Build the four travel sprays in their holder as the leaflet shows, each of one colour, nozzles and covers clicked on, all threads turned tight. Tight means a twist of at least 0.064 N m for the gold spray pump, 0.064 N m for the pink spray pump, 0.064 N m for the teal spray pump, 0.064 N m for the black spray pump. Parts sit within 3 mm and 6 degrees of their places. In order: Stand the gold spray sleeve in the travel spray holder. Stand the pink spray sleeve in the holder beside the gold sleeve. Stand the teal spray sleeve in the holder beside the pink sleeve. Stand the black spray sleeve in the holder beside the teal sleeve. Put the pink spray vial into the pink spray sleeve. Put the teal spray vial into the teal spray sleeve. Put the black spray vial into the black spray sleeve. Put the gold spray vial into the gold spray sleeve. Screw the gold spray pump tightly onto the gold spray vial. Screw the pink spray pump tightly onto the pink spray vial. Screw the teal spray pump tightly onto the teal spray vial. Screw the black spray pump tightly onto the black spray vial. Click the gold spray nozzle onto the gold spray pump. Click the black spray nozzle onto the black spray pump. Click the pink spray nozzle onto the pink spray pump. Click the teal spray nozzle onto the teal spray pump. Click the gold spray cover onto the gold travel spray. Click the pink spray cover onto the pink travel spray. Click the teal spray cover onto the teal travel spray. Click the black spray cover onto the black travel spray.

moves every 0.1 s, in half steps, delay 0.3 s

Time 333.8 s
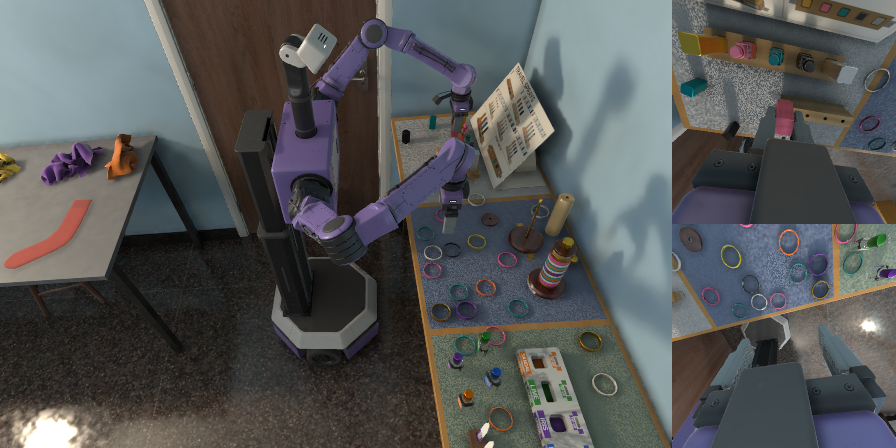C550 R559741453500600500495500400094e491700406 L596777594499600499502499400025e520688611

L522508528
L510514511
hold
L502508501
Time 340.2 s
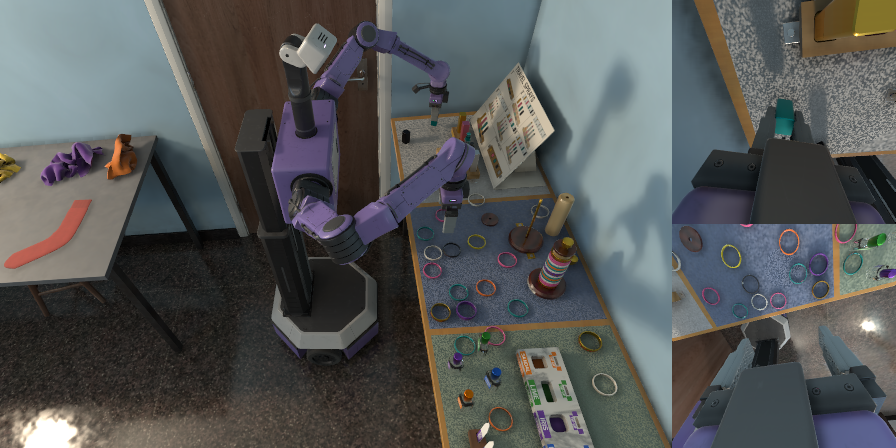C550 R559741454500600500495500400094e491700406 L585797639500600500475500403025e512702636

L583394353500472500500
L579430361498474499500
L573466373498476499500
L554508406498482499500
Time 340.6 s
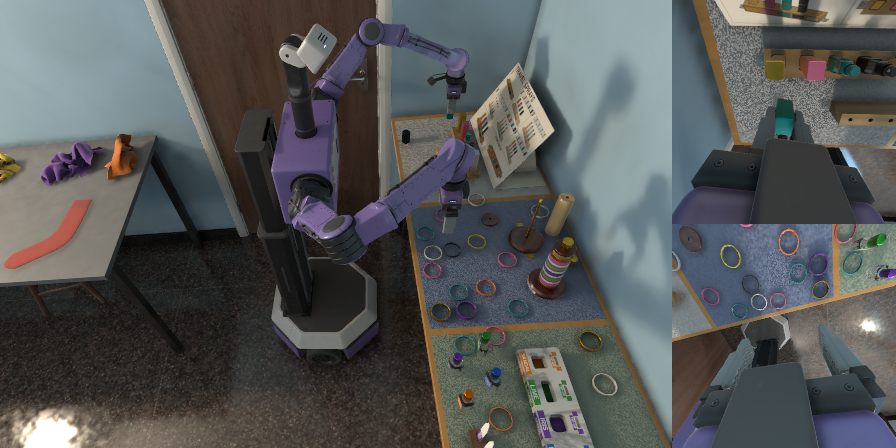C550 R559741453500600500495500400094e491700406 L598776618500600501489501401025e519694621

L535536439
L516546472
L506540492
L500524500
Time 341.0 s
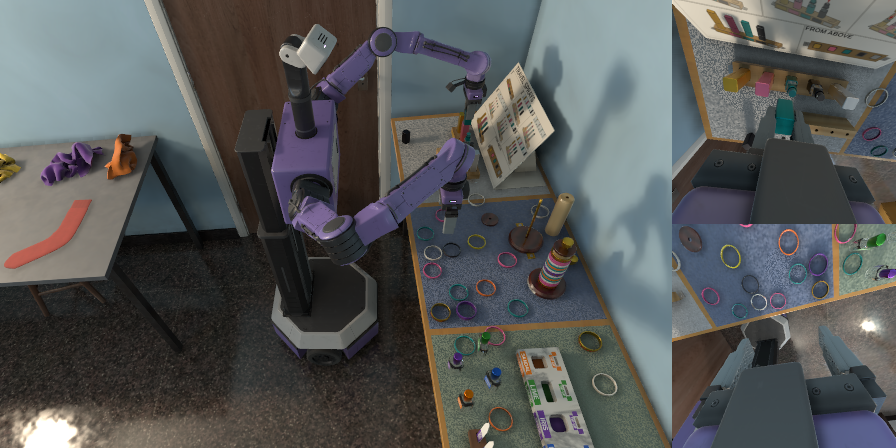C550 R559741453500600500495500400094e491700406 L608773601500600500500500400025e526695610

L499512502
hold
hold
hold
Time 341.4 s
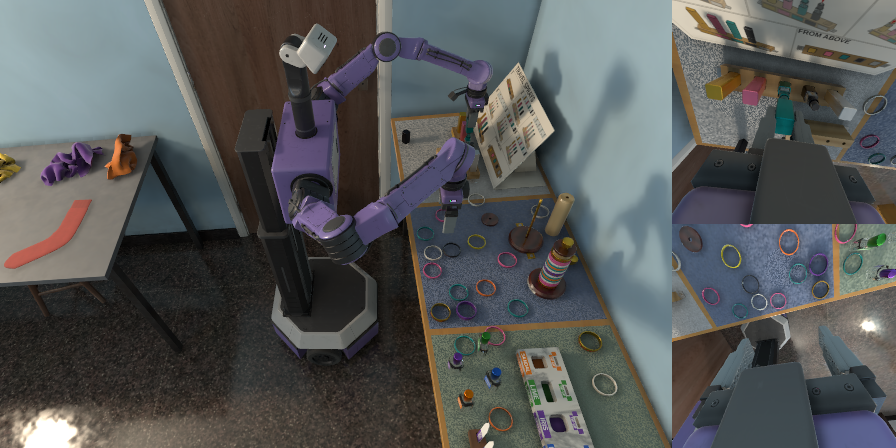C550 R559741453500600500495500400094e491700406 L609779598500600500501500400025e529698607

hold
L502504501
L503512499
L503530499
L501548498
L500562500
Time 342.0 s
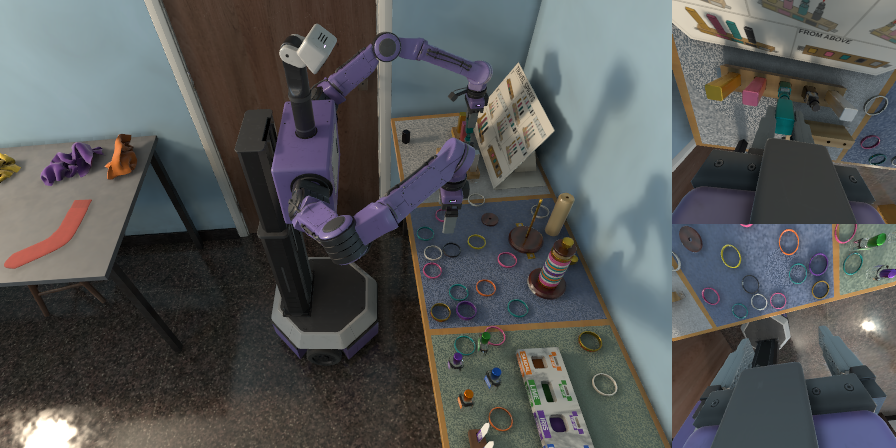C550 R559741453500600500495500400094e491700406 L609780599500600500501500400025e530699607

L500566500
L500558500e514526504
L500546500
L498540499
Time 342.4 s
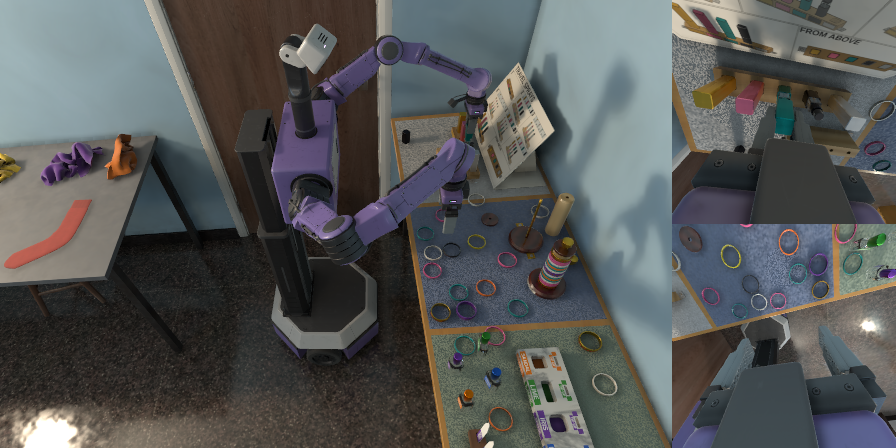C550 R559741453500600500495500400094e491700406 L609789598500600500501500400025e532702607

L500536500
L498530499
hold
hold
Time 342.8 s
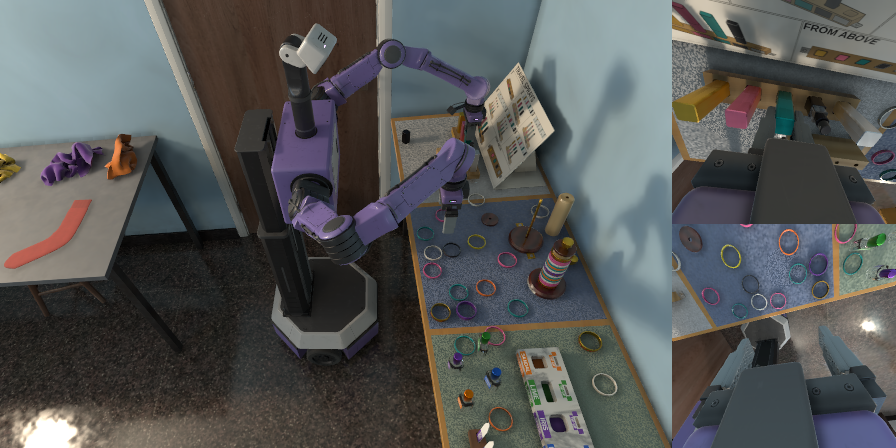C550 R559741453500600500495500400094e491700406 L609794598500600500501500400025e533705607

hold
L500516500
L500504500501500503513
L500502500
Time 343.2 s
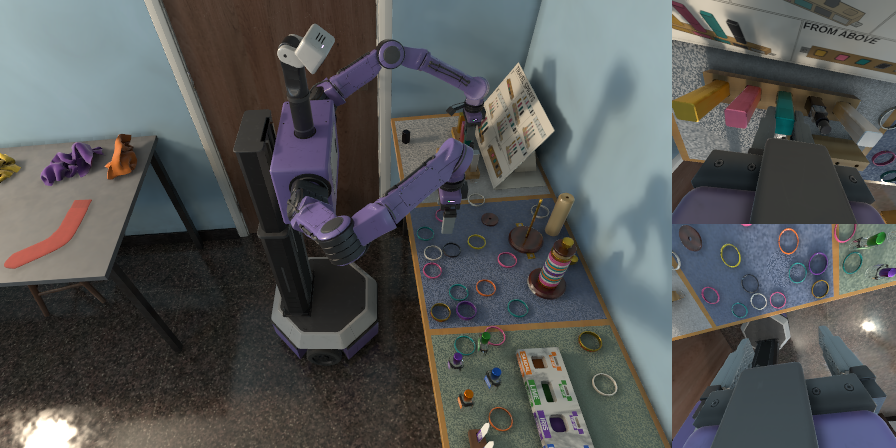C550 R559741453500600500495500400094e491700406 L609794598501600501501501400025e534705607

hold
hold
L498490499
L498476499
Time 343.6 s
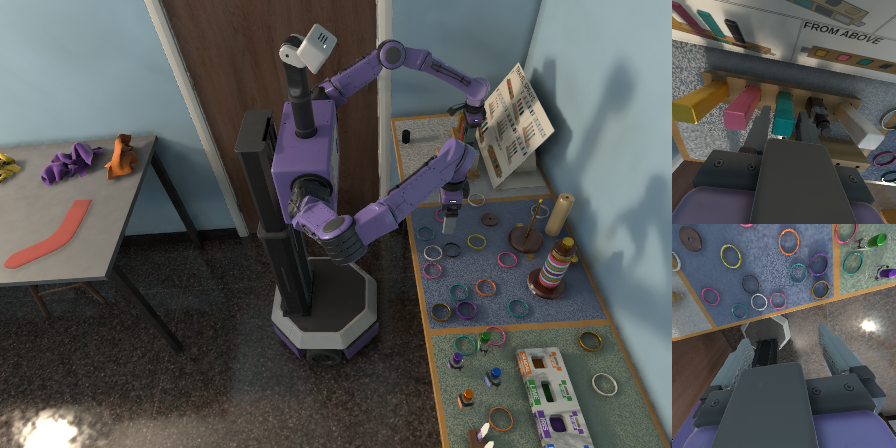C550 R560742453500600500495500400094e491700406 L610795598499600501501501400038e534705607

L499460502
L499442502
L491432505500498500500
L467446513500490500500
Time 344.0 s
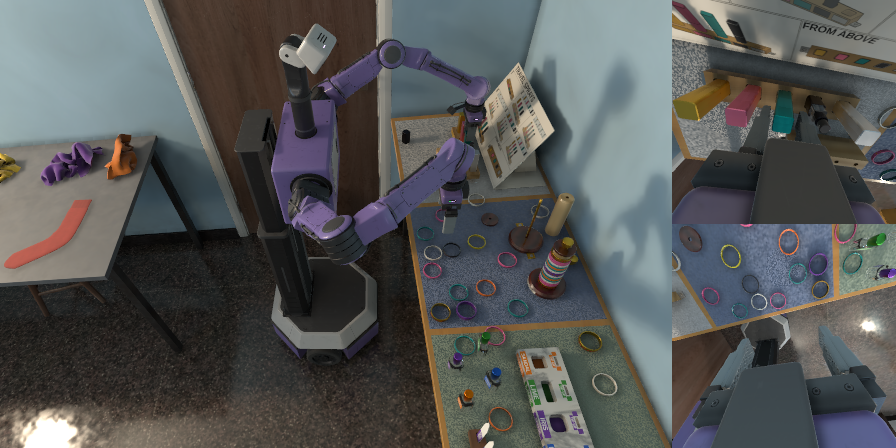C550 R559741453500600500495500400094e491700406 L609792598500600501501501400038e533703607

L441468525498482499504
L407490542500470500500e431436547
L381500554500462500500
L361516560499458502500
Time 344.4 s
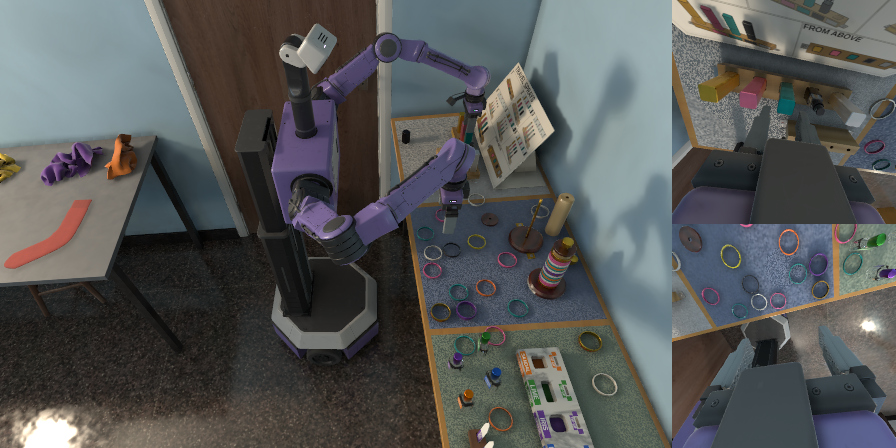C550 R559741453500600500495500400094e491700406 L605783600500600501505501400042e528696609

L354536561497456501500
L351564562499454502500
L353584563499454502500e439474531
L358584561499456502500e447480523
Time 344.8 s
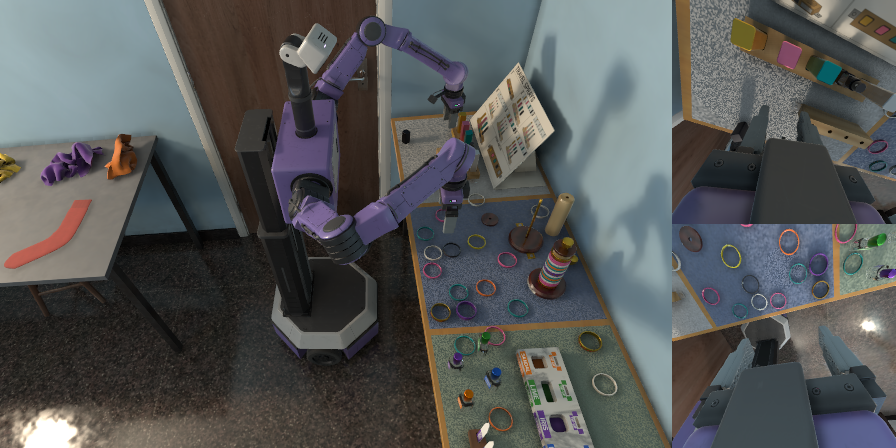C550 R559741453500600500495500400094e491700406 L588784608501600501524500403042e517688615

L369568557499458502500e451484519
L394542545500468500500e460484510
L425522531500476500500e469486505
L459508516e484490501
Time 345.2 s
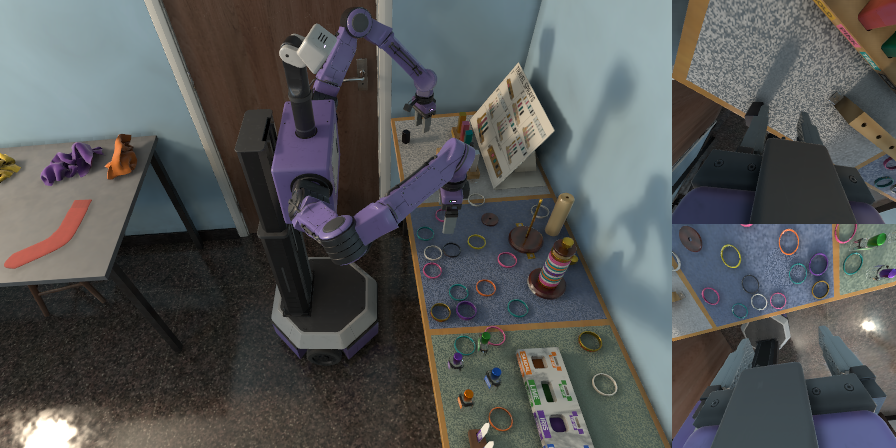C550 R559741453500600500495500400094e491700406 L564796618500600500548500412042e506682621

Le494496499
L494502504501498503500
L499500502
hold
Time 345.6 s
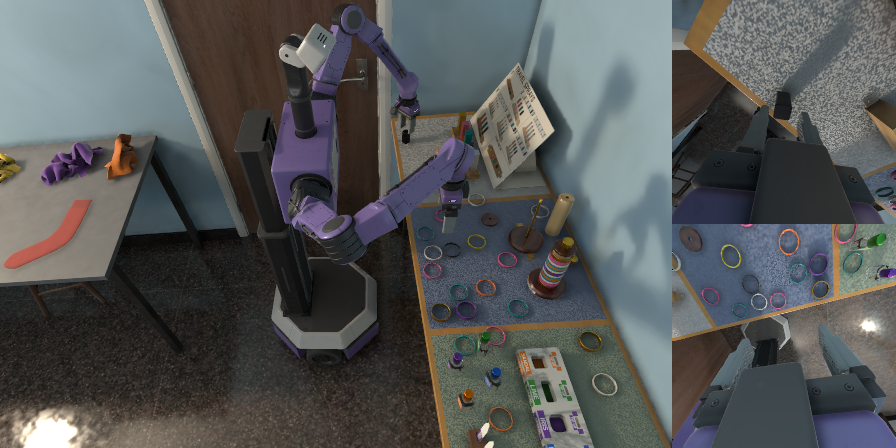C550 R559741453500600500495500400094e491700406 L552800624501600499560499420042e499679623

hold
L503526499
L504548500500502500500
L503554499
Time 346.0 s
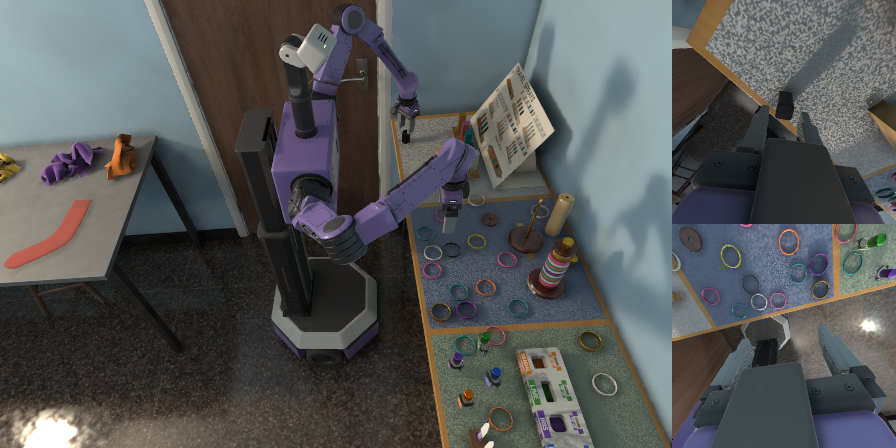C550 R559741453500600500495500400094e491700406 L551800624500600500560500420042e500679622

L503540499
hold
L498506499501500498460
L500500500501500498460
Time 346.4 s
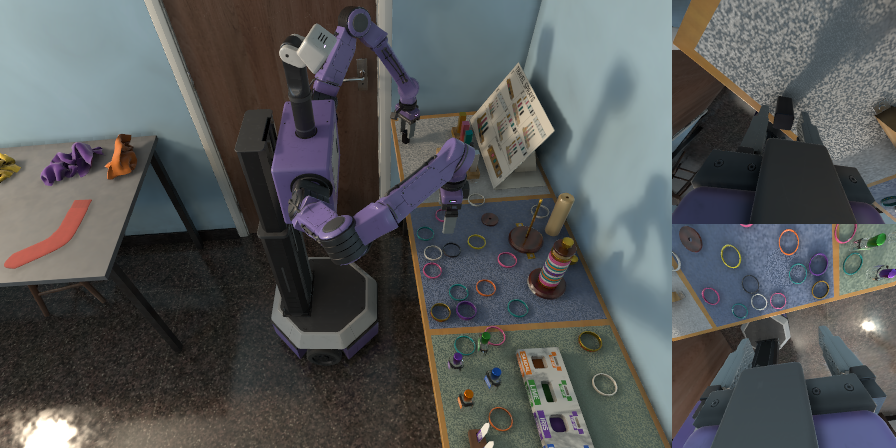C550 R559741453500600500495500400094e491700406 L552807624499600500559500420042e504682623

L500500500500500500460
L500500500500500500500
L500496500
L504476497500502500500
